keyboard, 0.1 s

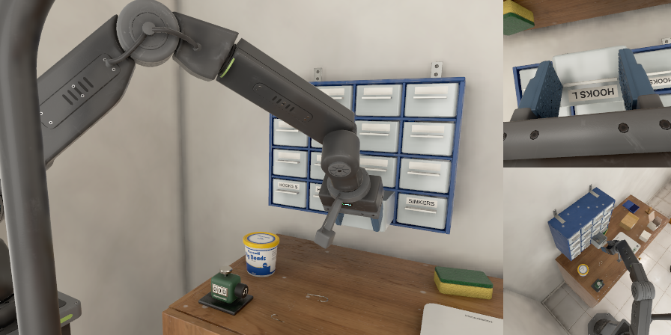R 201 207 656, 36 72 60, -86 0 51, 60. Camera 379, 0 17 99, 100 0 0

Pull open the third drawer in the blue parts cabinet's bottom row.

> s1 z11
